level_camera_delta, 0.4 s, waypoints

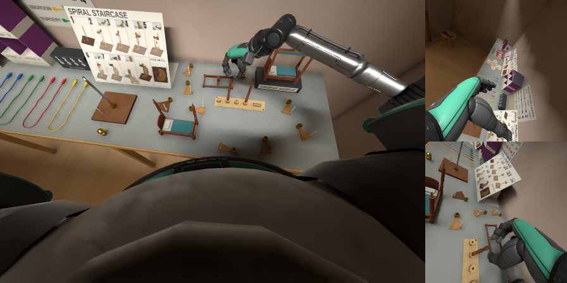R 80 422 453, -2 100 2, -75 -3 66, 27, tips 15 26 124, 23 68 125, 6 67 125, -10 40 66, -21 39 60. L -460 -82 289, -12 46 88, 92 -27 27, 96, tips 15 12 123, 21 -106 124, 4 -106 125, -13 -107 122, -28 -104 102. Base. Head -8 68. Camera 603, 0 93 37, 100 0 0

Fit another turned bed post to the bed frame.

R500504500500500500499t500501500i500499500m500500500l500500499 L500500500 B500500500
